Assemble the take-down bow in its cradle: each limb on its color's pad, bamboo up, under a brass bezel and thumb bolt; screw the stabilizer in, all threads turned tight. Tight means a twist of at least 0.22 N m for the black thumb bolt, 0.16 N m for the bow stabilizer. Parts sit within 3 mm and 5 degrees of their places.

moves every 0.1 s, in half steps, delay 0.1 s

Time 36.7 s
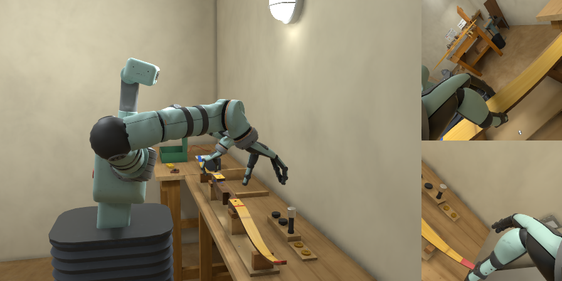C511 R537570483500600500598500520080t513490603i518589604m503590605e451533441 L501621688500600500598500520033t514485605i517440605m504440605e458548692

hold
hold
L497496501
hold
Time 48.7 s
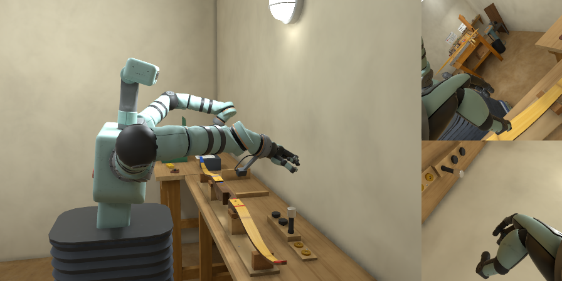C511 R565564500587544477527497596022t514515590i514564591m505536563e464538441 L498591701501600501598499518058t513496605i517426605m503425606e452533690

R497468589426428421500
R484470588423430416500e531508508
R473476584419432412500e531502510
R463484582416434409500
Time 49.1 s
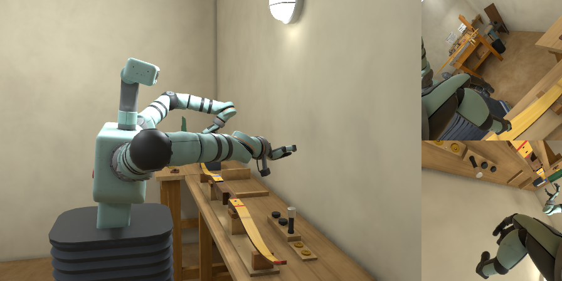C511 R564557521596483522489550586022t514515590i514564591m505536563e471540442 L498591701501600501598499518058t513496605i517426605m503425606e452533690

R457500576417434409500
R452516567416434409500
R451534554416434409500
R452552541416434413500
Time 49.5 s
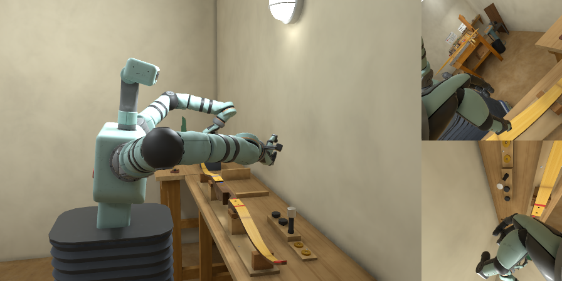C511 R553558538548464580511593536022t514515590i514564591m505536563e477540444 L498591701501600501598499518058t513496605i517426605m503425606e451533690

R456566525417436416500
R465572508419436421500
R477574493420438425500
R489572479420442430500e523488518
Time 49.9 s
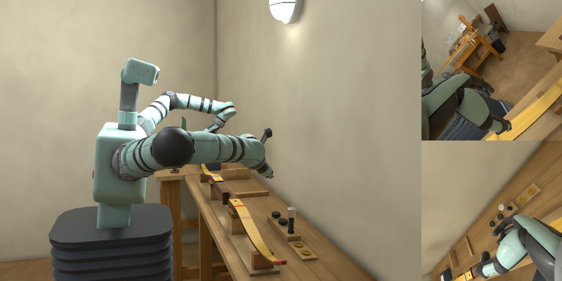C511 R542578543486519597567574495022t514515590i514564591m505536563e483540447 L498591701501600501598499518058t513496605i517426605m503425606e451533690

R501568466424446438500
R512558458426448443500
R521546452430454449500
R526534450434460455500
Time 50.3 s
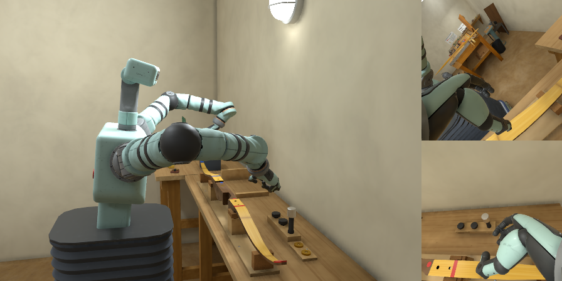C511 R544593533475575562594534496022t514515590i514564591m505536563e486538450 L498591701501600501598499518058t513496605i517426605m503425606e451533690

R529524453439464459500
R530514456446470464500
R529506460453474471500
R526500467460480476500
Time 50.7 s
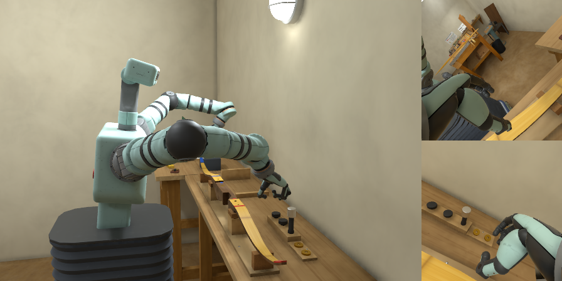C511 R551598523487596525599511509022t514515590i514564591m505536563e489537452 L498591701501600501598499518058t513496605i517426605m503425606e451533690

R521496474467486480500
R514496480475488486500
R510494487485492490500
R503494493
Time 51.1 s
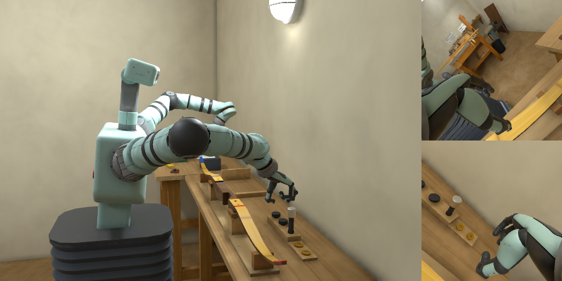C511 R556598517499600502598501519022t514515590i514564591m505536563e490536453 L498591701501600501598499518058t513496605i517426605m503425606e451533690

R499496497498500499500
hold
R498498499
hold
R503502499
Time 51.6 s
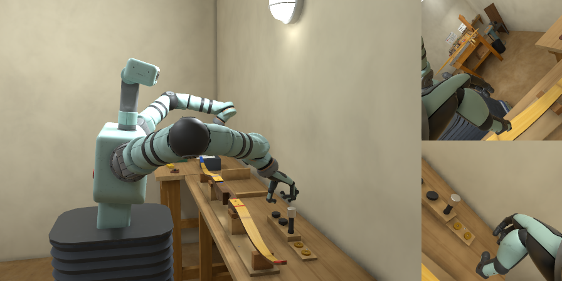C511 R556598517500600500598500520022t514515590i514564591m505536563e490536453 L498591701501600501598499518058t513496605i517426605m503425606e451533690

R509510499501496498500
R520522499501492498500
R537538499500488500500
R549554502500482500500
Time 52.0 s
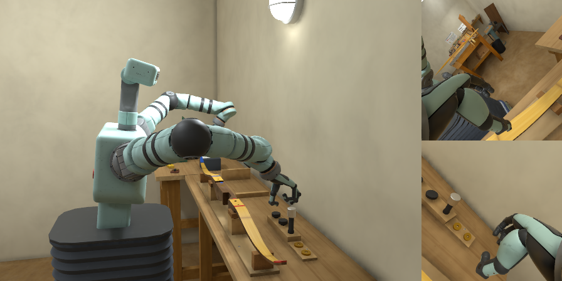C511 R560602517500600500597500524022t514515590i514564591m505536563e494538455 L498591701501600501598499518058t513496605i517426605m503425606e451533690

R552568505500480500500e546522531
R550576509501478498500
R542582514501478498500
R532584517501478498500
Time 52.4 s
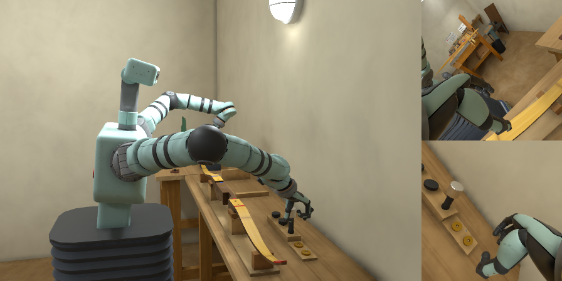C511 R570615518499600500593501537022t514515590i514564591m505536563e501542460 L498591701501600501598499518058t513496605i517426605m503425606e451533690

R523576518501480498500
R515562517501484498500
R508542512501490498500
R504522506501494498500
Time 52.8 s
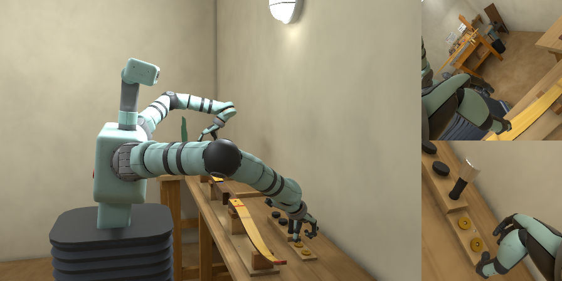C511 R576632522499600500587501550022t514515590i514564591m505536563e509551467 L498591701501600501598499518058t513496605i517426605m503425606e451533690

R499508502
R497500501 L496496499
hold
hold
